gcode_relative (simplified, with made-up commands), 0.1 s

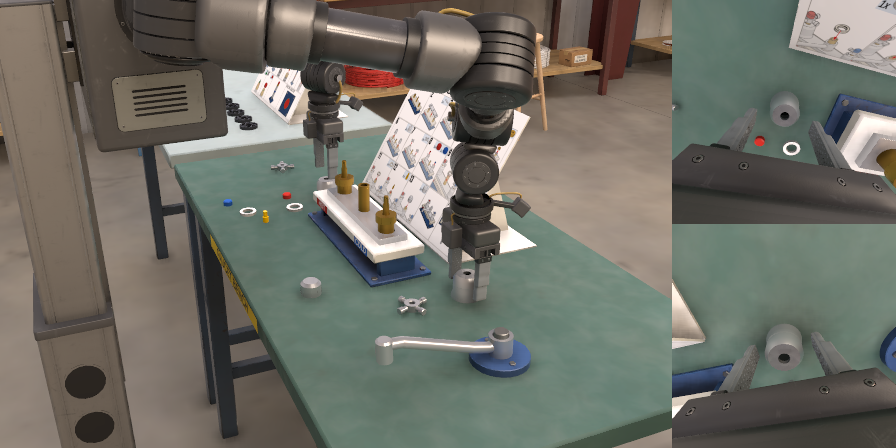R 513 -197 886, 0 0 -100, 1 -100 0, 72. L 447 317 931, 0 0 -100, 1 -100 0, 72. Base. Camera -69 -1150 1505, 31 85 -42, 94 -35 -2

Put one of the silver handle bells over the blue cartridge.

T1 G91 G1 X0.0 Y0.0 Z0.0 A0.0 B0.0 C0.0 S32.0
